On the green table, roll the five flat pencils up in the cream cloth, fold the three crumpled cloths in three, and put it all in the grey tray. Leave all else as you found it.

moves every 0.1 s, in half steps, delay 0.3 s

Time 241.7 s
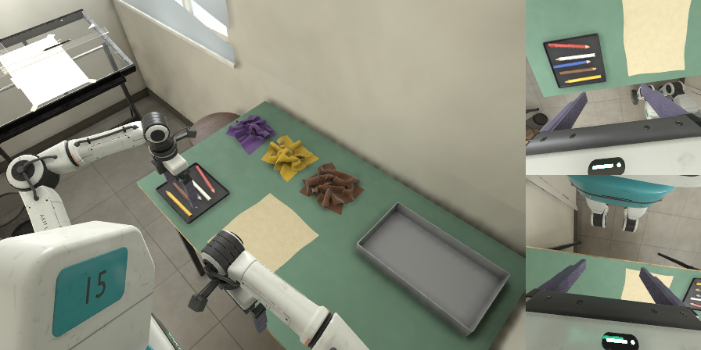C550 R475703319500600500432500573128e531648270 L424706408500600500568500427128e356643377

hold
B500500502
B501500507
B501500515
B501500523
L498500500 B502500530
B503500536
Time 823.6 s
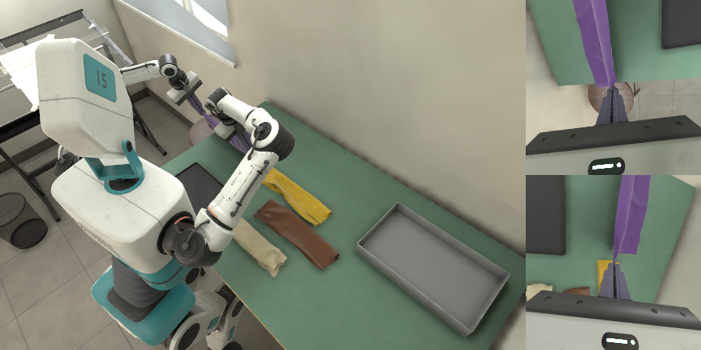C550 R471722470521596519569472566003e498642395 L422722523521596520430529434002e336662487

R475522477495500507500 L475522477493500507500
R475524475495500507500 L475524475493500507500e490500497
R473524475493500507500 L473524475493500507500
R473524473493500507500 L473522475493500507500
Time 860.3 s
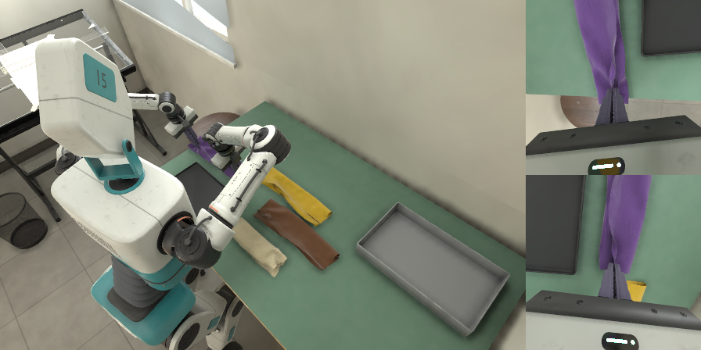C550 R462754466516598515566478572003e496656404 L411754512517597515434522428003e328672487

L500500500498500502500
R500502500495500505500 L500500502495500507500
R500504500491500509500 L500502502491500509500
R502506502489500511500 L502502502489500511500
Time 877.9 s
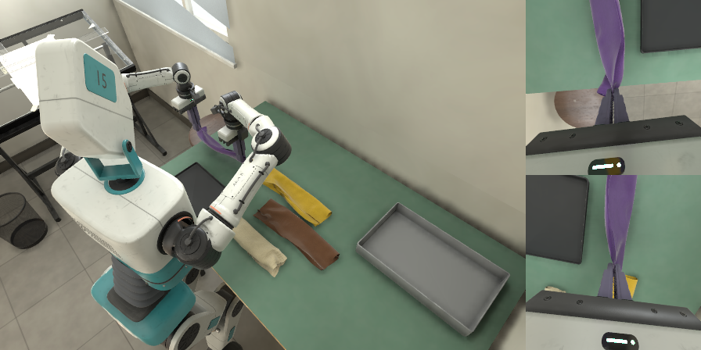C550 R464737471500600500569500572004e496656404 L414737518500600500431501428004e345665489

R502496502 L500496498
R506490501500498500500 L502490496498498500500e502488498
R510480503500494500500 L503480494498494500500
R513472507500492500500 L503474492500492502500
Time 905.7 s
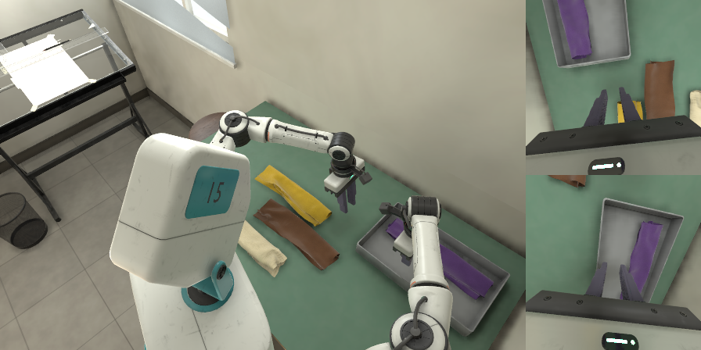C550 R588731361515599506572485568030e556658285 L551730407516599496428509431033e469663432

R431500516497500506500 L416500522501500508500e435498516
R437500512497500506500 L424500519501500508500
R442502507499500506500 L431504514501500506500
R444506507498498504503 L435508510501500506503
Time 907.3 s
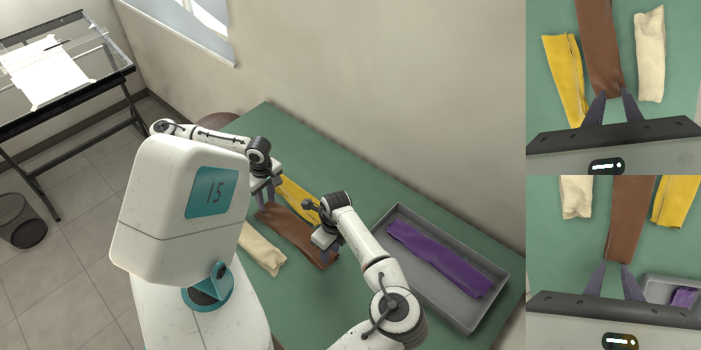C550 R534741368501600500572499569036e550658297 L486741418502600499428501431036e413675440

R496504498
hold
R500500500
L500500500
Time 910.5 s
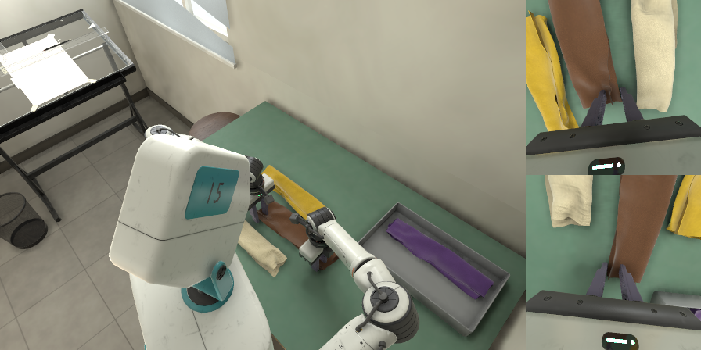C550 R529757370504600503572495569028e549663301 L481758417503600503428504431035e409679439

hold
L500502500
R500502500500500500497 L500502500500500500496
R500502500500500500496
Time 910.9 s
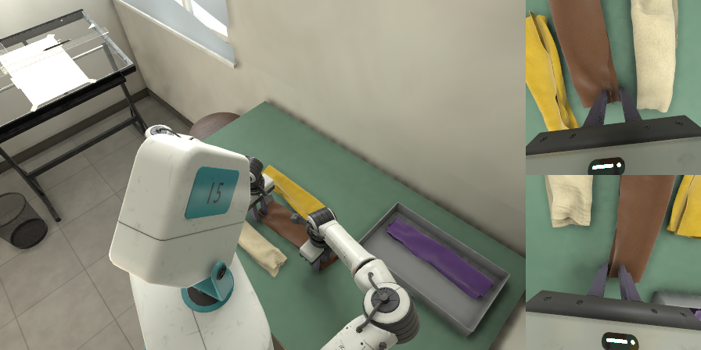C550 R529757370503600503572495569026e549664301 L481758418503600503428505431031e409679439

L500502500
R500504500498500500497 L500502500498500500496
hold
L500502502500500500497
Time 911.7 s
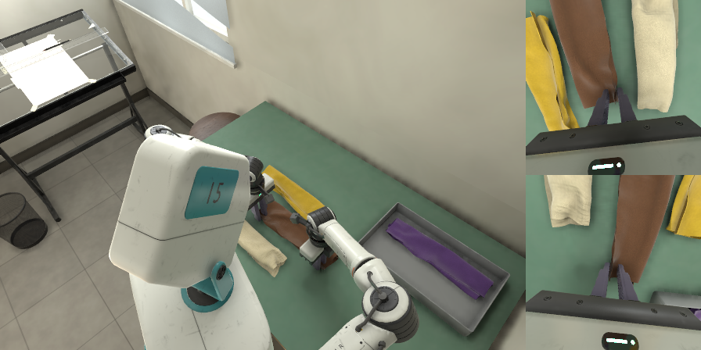C550 R529757370504600503572495569019e549664301 L482757418504600503428505431020e409679438

hold
R500504500500500500497 L500504502500500502496
hold
hold
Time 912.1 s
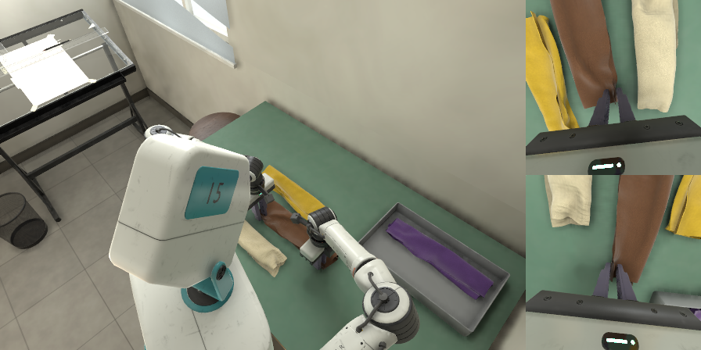C550 R529757370503600503572496569015e549664301 L482757418504600503428505431018e408679438

hold
R500504500498500500497 L502504504500500500496
R500504502498500500508
L502504504500500500497
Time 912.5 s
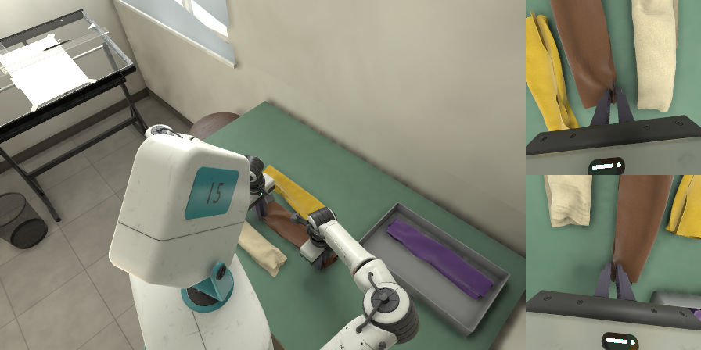C550 R529757370503600504572495569012e549664301 L482757418503600503428504431014e409679439

hold
hold
hold
hold
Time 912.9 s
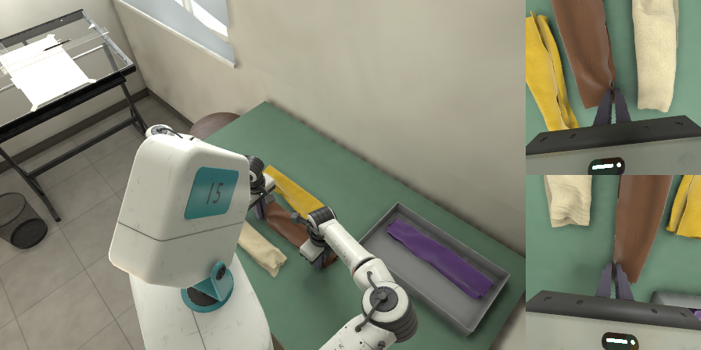C550 R529757370503600503572496569009e549664302 L482757418503600503428504431008e409679439

R500500500 L500500500
L500500500500500500505
L500502502500500500503
hold
hold
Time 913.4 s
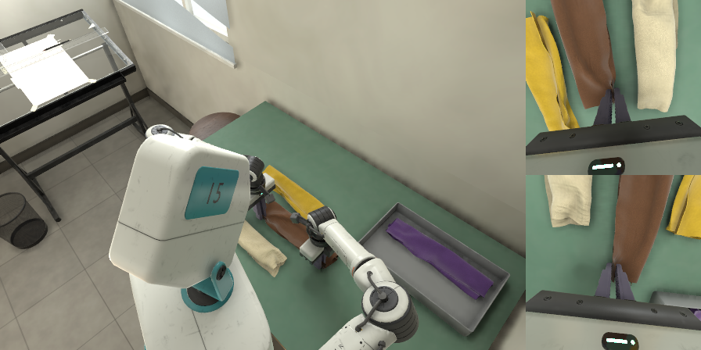C550 R529757370503600503572496569010e549664301 L482757418503600503428504431007e409679439

R500502502
R500502502500500500497 L500502500500500500497
R500502500500500500497
R500502500500500500497 L500502500500500500497
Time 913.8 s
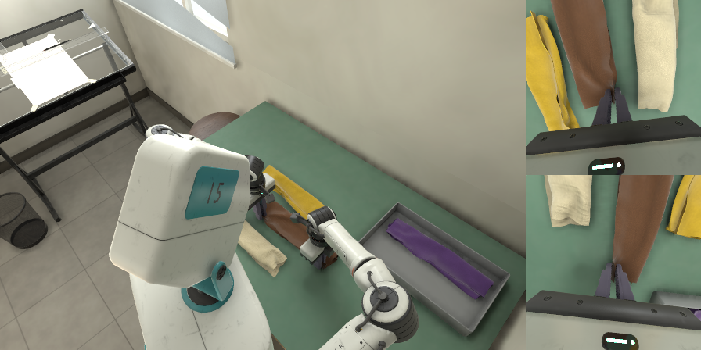C550 R529757370503600503572496569010e549664301 L482757418503600503428504431010e409679439

hold
R500502502500500500497
hold
hold
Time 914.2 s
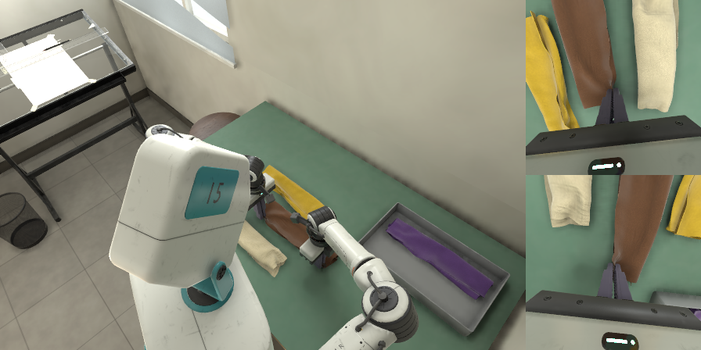C550 R529757370503600503572496569005e549664301 L482757418503600503428504431003e409679439

L502502502500500500504
hold
R502502500500500500504
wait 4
R502498502 L502498502
R502494502 L502494502
R502488504 L504488503
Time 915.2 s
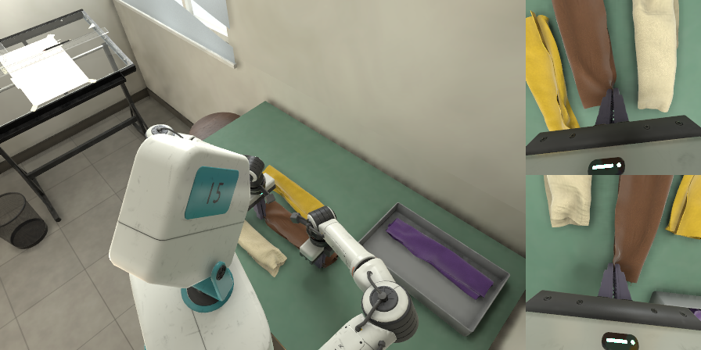C550 R529757370503600503572496569003e549664302 L482757418503600503428504431003e409679439

R502482504502500500500 L504482503
R503480506 L506480503500500498500
R503478506 L506478503
R505476505 L507476505502500500500
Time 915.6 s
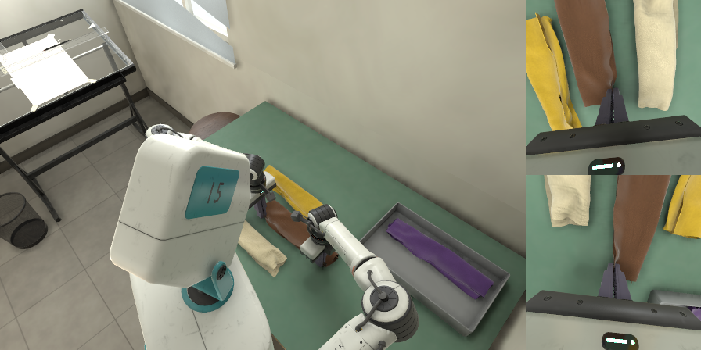C550 R530755371503600503572496569003e549663301 L483755418503600503428504431003e409678439

R507474505502500498500 L509474507502500500500
R507470507 L511470507502500498500
R509466507502500498500 L509468507
R509466509 L509466507
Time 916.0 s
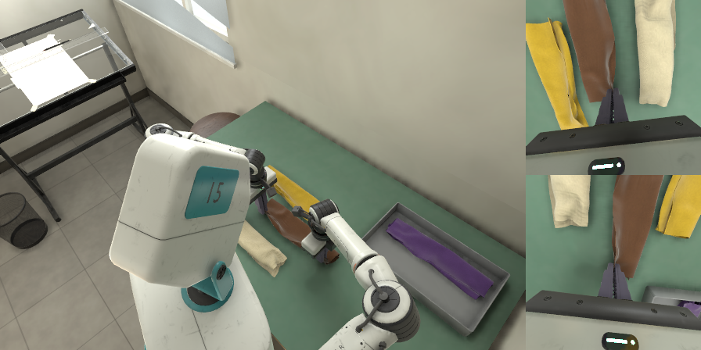C550 R530750372504600504572495569003e549661301 L484750419504600504428505431003e410678439

R511466507502500498500 L511466509502500500500
R509468507 L511470509502500498500
R507472507 L509474507502500498500
R505482505 L506480503
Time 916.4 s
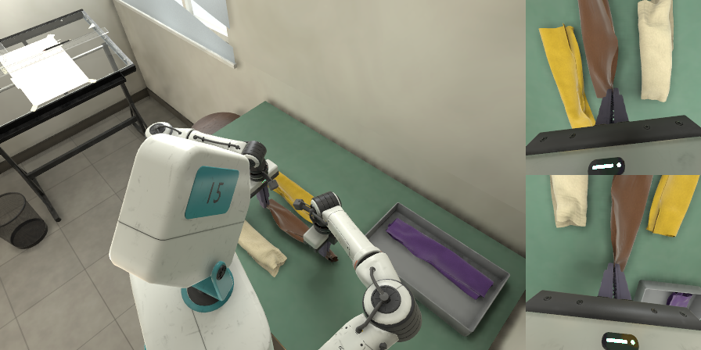C550 R532743374505600505572493569003e548658300 L486743421505600504428507431003e410677439

R504488503502500498500 L504488502
L502494502
hold
hold
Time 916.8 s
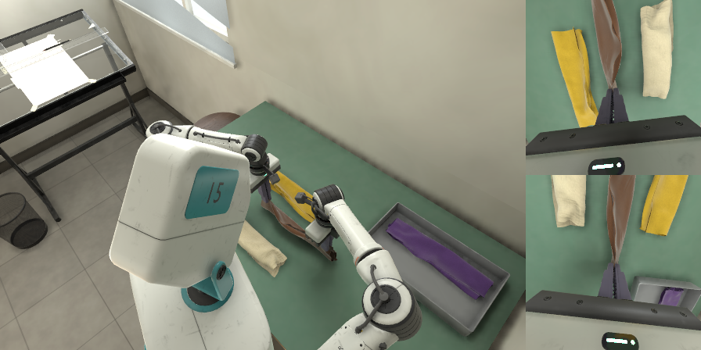C550 R534738375506600506572492569003e548655300 L488738422506600506428508431003e412675439

R500498500 L500498500
R504488502 L506488501
R512474503 L512476503
R523462503 L521462504502500500500
R529454503 L529452505
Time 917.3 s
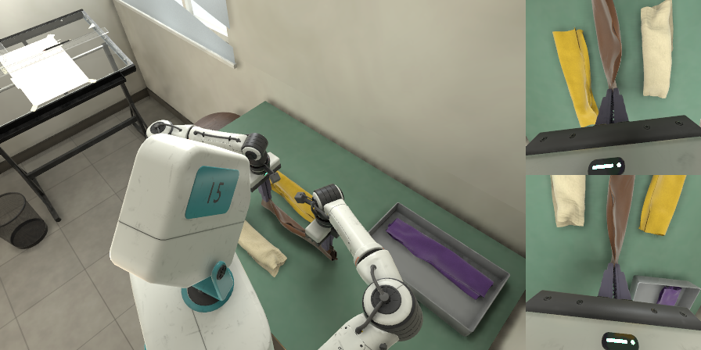C550 R534737375507600506572491569003e548655299 L488737422506600506428508431003e412675439

R534454502502500498500 L535454504502500498500
R539460503 L538462501e537474504
R546474501502500498500 L546474499502500498500
R554484496502500496500 L554484496503500496500
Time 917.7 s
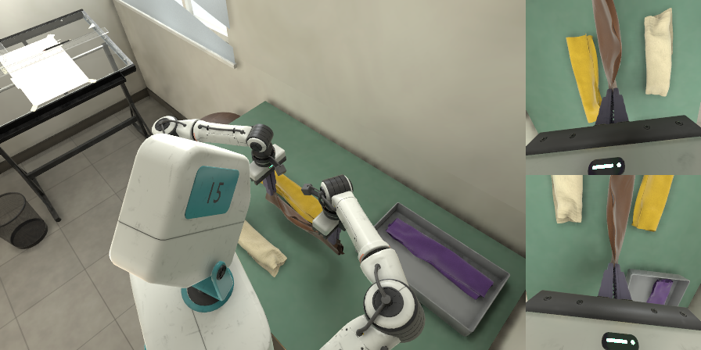C550 R539728376507600507572491569003e547652298 L494728423506600506428509431003e417672441

R565490490501500494500 L566488492503500496500
R573490485503500494500 L575488487503500496500
R582492482503502494500 L582492482505500495500
R590492479503502492500 L588492479507500493500e581474486
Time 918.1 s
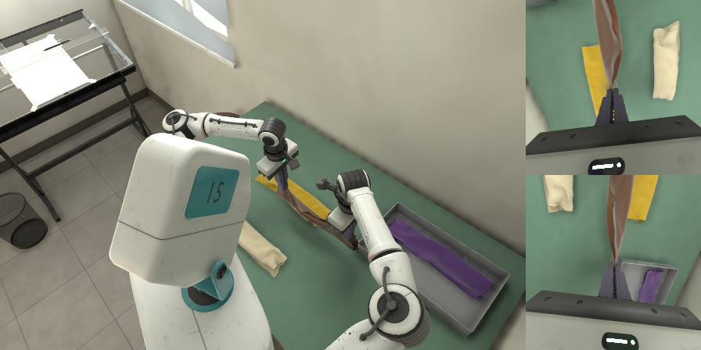C550 R550722375509599508571488569003e548651295 L505722423509599508428512431003e427667441

R594492477503500490500 L594492479507500491500
R594494477505500489500 L596494476507500491500
R594496477505500489500 L594496477507500491500
R592498477505502489500 L592498479507500491500
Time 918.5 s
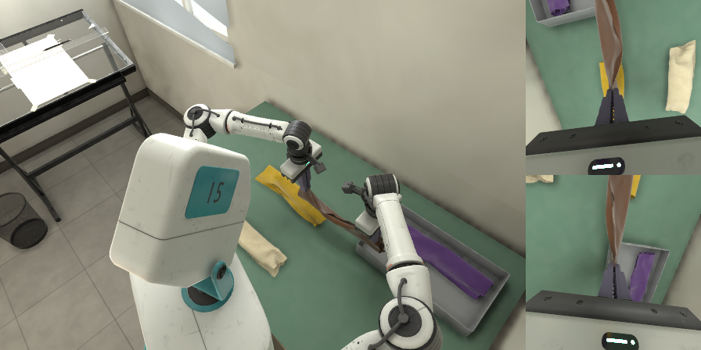C550 R569720371515598510571483568003e552652290 L523720419512599512429517432003e444662440

R592500479505502489500e508504483 L594500479507500489500
R594502477507500489500 L596502476509500489500
R598502474509500487500 L598504476511500489500e571492455
R600504474510502487500 L600504476510502487500
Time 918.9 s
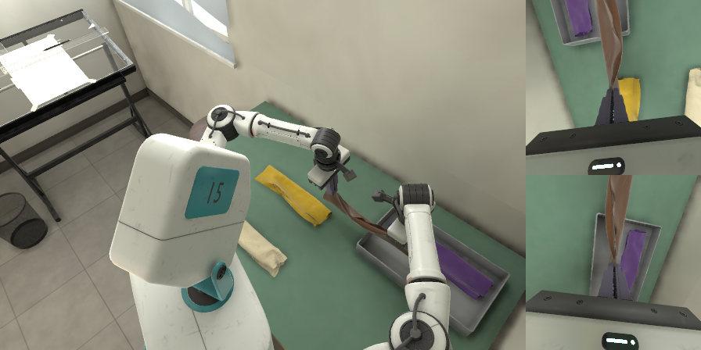C550 R587720366521597513570476567003e555654285 L542720414516597517430523432003e463660434

R598504476510502487500 L598504476512502486500
R594506479510502487500 L594506479512500486500
R586506482510502485500 L586508482512500486500
R575508485509502487500 L577508487510502487500
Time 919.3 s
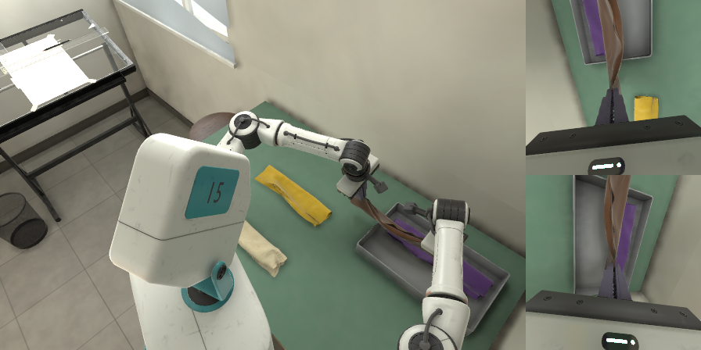C550 R612720360530593519568465565003e558656280 L566720408524594524432534435003e479659424

R565512490509502487500 L566512494511502489500
R560518497509500489500 L560516499511500489500e530512462
R558522497509500489500 L556522499511500489500e526514465
R554524498509502489500 L555526502509502489500e526520467
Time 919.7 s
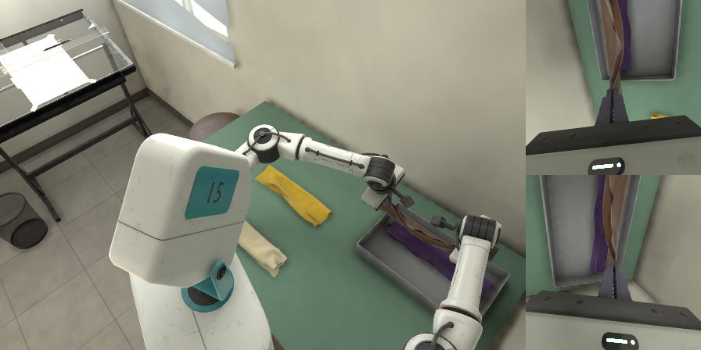C550 R628722356538589524565456561003e560661278 L583722404531590531435544438003e492661412

R548524498509502489500 L549528502509502491500
R540524501507500491500 L540526501509500491500
R530520500505500493500 L530518502507500493500
R518514500503502496500 L518512502503500496500
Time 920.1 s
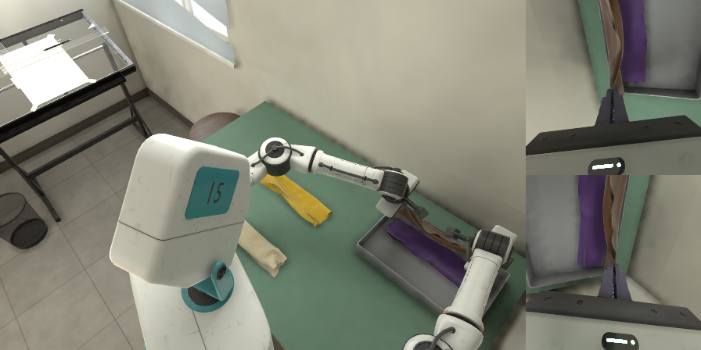C550 R641727355545584529562447558003e561668279 L595727404538585537438553442003e499665403

R508506501 L508506501
R502500502502500498500
hold
R500500498500500500500
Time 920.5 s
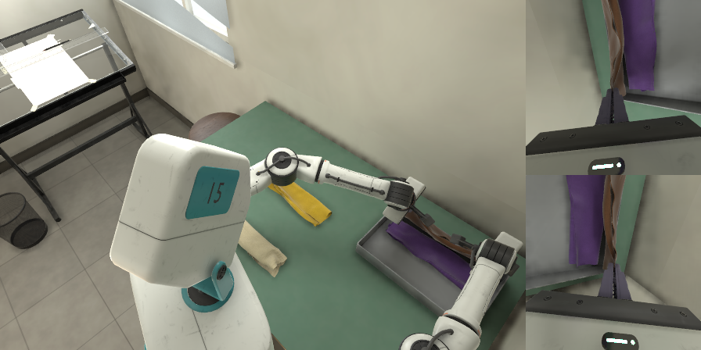C550 R648731355549581533559442555003e561673281 L602731404542581541441558444003e502669398

hold
hold
hold
hold
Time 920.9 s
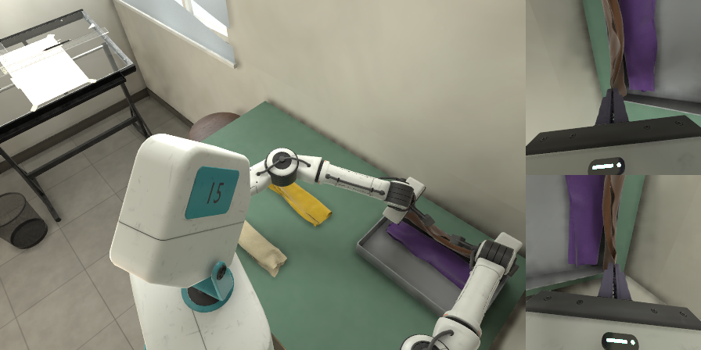C550 R648731355550580533559441555003e561673280 L603731404542581541441558444003e503670398

hold
R500508500 L498508498
R498518498498500500500 L498520496
R495528495496502500500 L496528497
R495530495 L493530495498500502500
R495528495498500500500 L493528495496500502500
R495524493498500502500 L495524495
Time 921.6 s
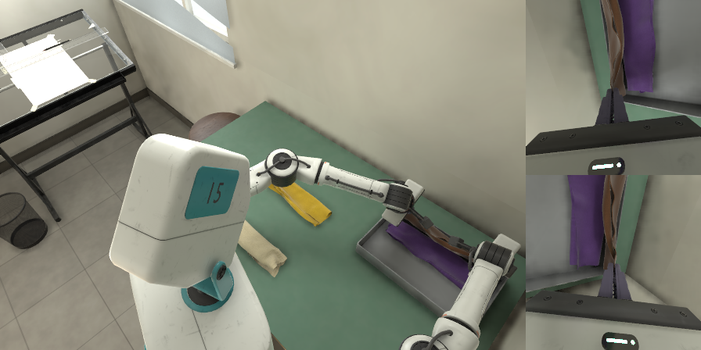C550 R648734355550581532559442556003e561674280 L602734403542581541441558444003e503670398

R495522493498500502500 L493522495498500502500
R493522493498500502500 L493522495498500502500
R493520493498500502500 L493520493498500502500
R493518493496500502500 L493518493498500502500
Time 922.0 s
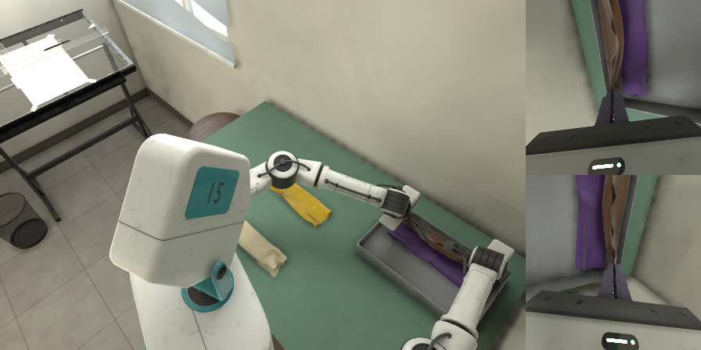C550 R646740353549582530560443556003e561676280 L601740402541583539440557443003e502673399

R491516493496500502500 L491518493496500502500
R491516493496500502500 L491516493497500504500
R491516491498500504500 L491514491497500504500
R489516491498500504500 L491514489
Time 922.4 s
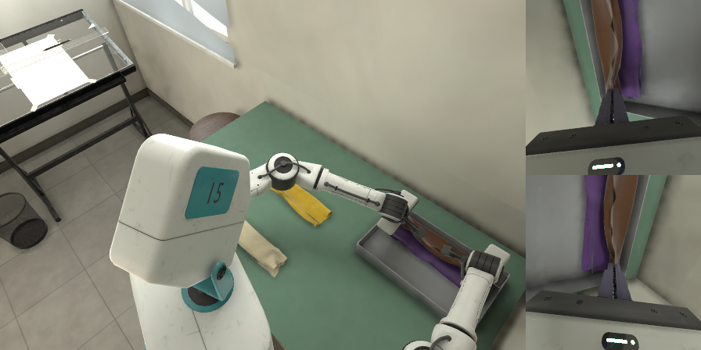C550 R645745352547583528561446557003e562677279 L599745400539584538439554443003e503675399

R489514491497500504500 L489514491498500502500
R491512491 L489512491497500504500
R491510491496500502500 L491512491
R493508489496500502500 L493510491496500502500e500498500
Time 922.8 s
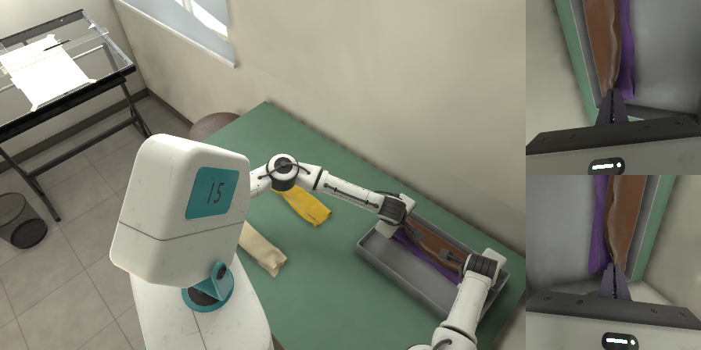C550 R643748350546585527562448558003e562678277 L597748399537586536438552441003e502677399

R491508491 L491508491e502492500
R491508493498500502500 L493506491498500502500e500500500
R493506493498500502500 L493506493498500502500e498504502
R493506493498500502500 L493506493498500502500e498502502
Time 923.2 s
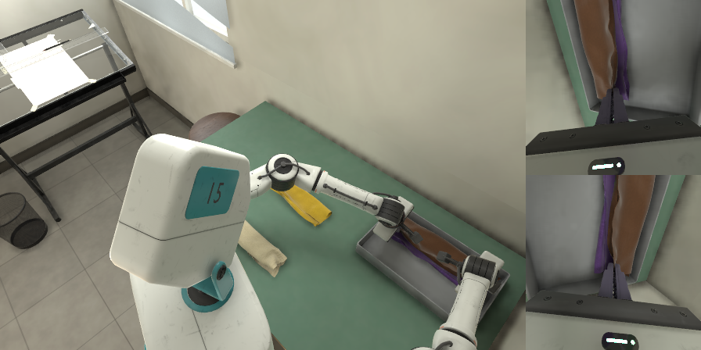C550 R641750348544587525563451560003e562678276 L595750397535587534437549440003e502677400

R491504493498500502500 L491506493498500502500e498498502
R491504491498500502500 L491506491498500502500
R493504493498500502500 L493504493498500502500
R495502495498500502500 L493500495498500502500
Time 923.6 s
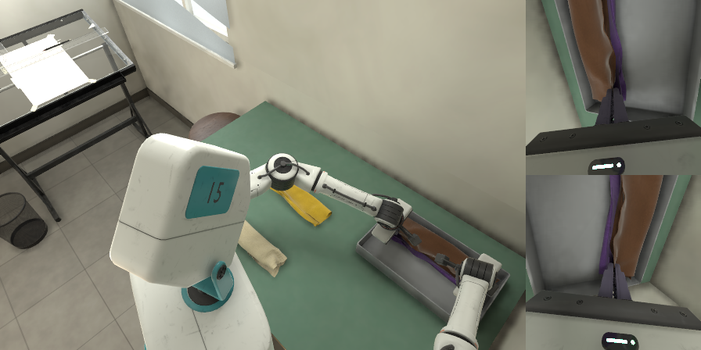C550 R639751347543587524564452560003e563677274 L594751395534588533436547440003e502677400

R496502497
hold
hold
hold
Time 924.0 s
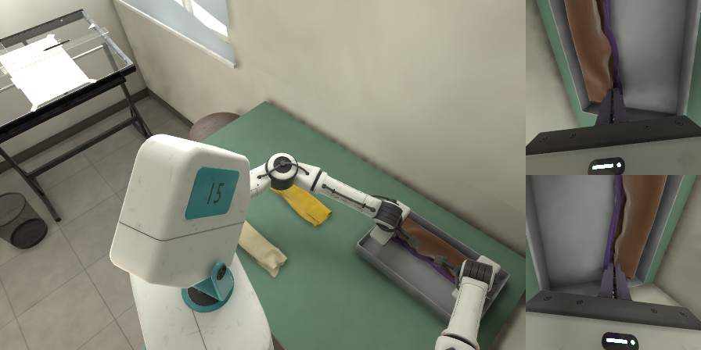C550 R637752345541588523565454561003e563677273 L592752393533589532435545439003e502677400

R500498500498500502511 L500500500498500502511
R500498500496500502518 L498500500496500502518
R500498502496500502500 L498498500496500502500
R498498502497500504521 L500498500498500502521
R500498500 L500498500498500504500
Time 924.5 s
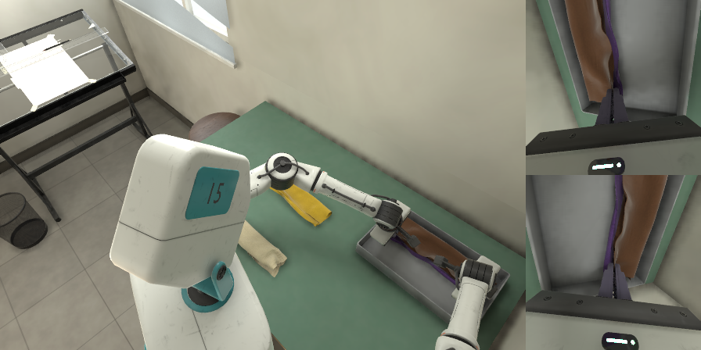C550 R637752345540589522565455561003e563677273 L592752394532589531435545439003e502677400

R500500498498500502500 L500500498497500504500
R498500498497500504500 L498500496495500505500
R496500497495500505500 L496500497495500505500
R493502493495500505500 L493502493495500505500
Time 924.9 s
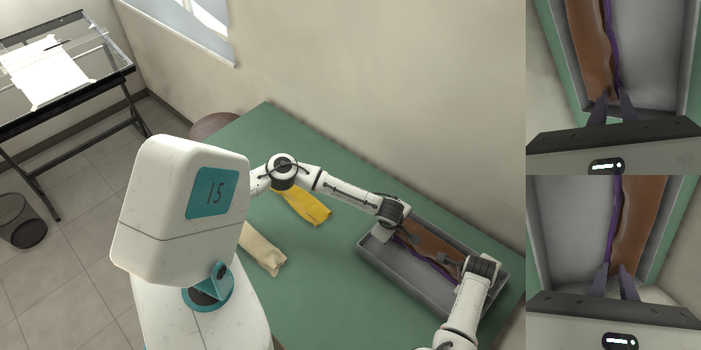C550 R637752345538590520566458562024e562677276 L592752394530591529434542438024e502677400

R491502489495500507500 L491502489495500505500
R489502489495500507500 L489500489495500505500
R489500491495500505500 L487500491495500507500
R489500491495500505500 L489500491
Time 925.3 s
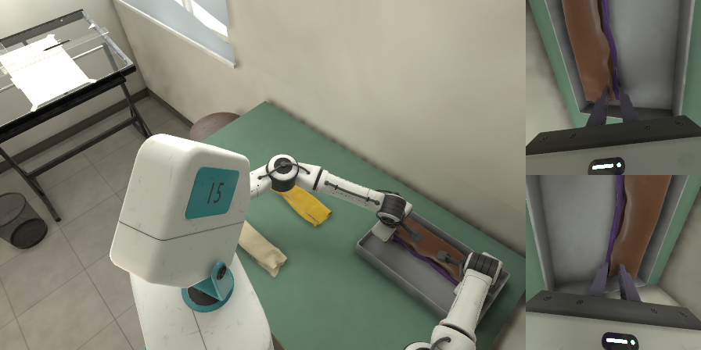C550 R636752344535592517568462563024e562678278 L591752393527593525432537436024e502678399

R491500491497500504500 L491502491497500504500
R493500491496500502500 L493500493
R493498493496500502500 L493500493496500502500
R493494495 L495494495
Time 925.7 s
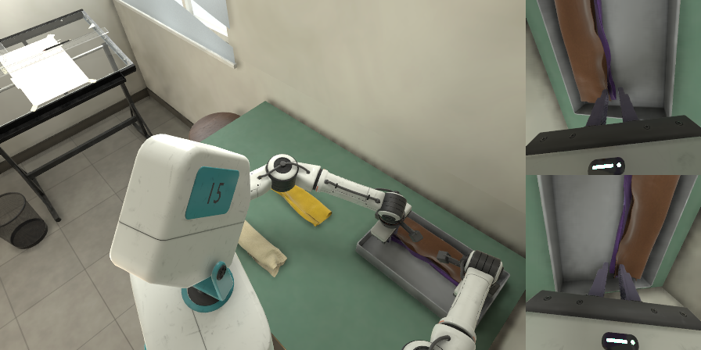C550 R634752342531594513569468565024e562677279 L588752390523595522431532435024e502678400

R496488497498500502503 L496488497498500502503
R497482494 L496482497
R496476498498500502500 L498476496498500502500
R492464501 L496462498498500502500
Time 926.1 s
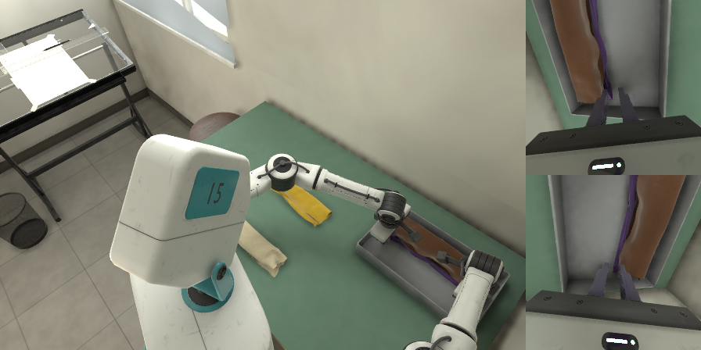C550 R632752340529595511570471566024e562676278 L587752389521596520430529434024e502677400

R487452506 L494450499
R481442508498500502500 L490442499498500502500
R479438513498500502503 L490438501498500502503e496464502
R483448512 L492448503
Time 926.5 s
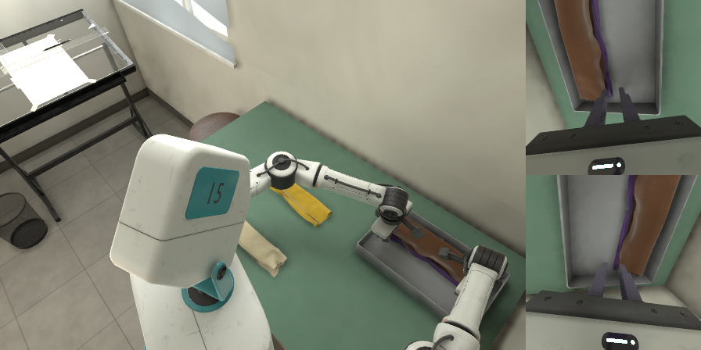C550 R631746340528595510570472566027e562673278 L586746388520596519430527434027e502675400

R487462508 L494464501
R493482505 L498482498
hold
R500500500
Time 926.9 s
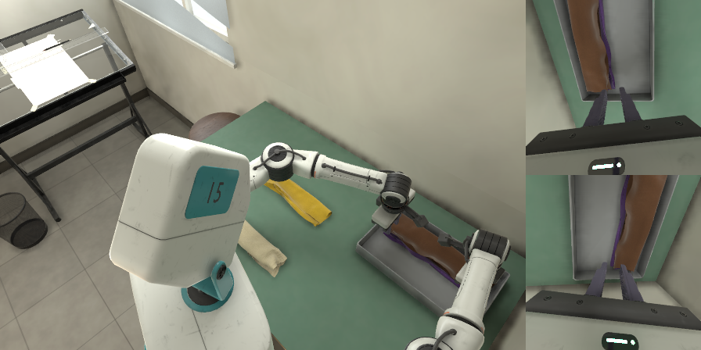C550 R627733342527596510570473566030e561666278 L584733388519597518430526434030e500668402

hold
B500500501
B503500510
B507500527
R500502504 L500502504 B511500544
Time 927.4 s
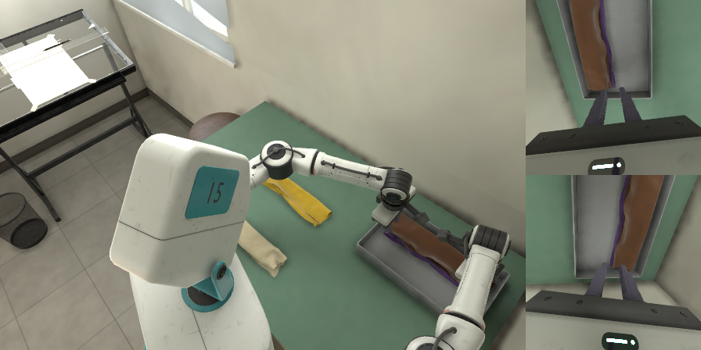C550 R626731343527596509570474566030e561665278 L584731388519597518430526434030e500667402

R499502506498500500500 L499502506 B514501556
R498500504 B515501560
B514501556
B511500545
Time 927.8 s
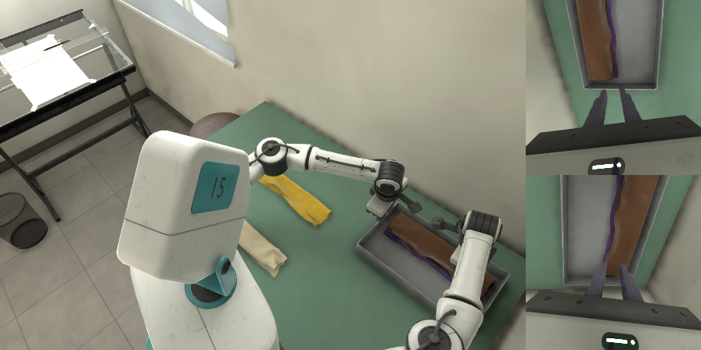C550 R625731357526596512565473571030e565665287 L579731399517597520435526429030e495667406

B507500529
R502500496
L502498496
R502498496
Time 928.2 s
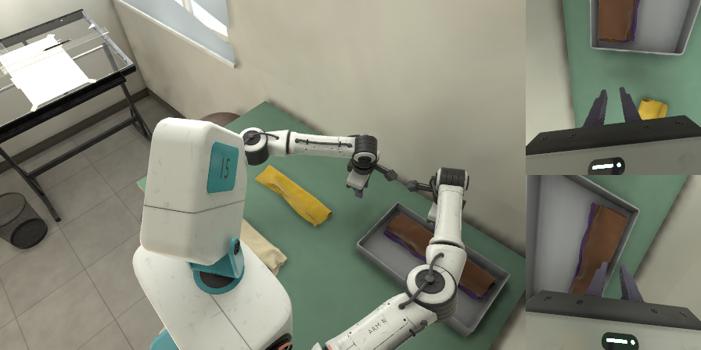C550 R620731387524596515553474581030e571665312 L568731422514597522447526420030e482667416

hold
hold
hold
hold
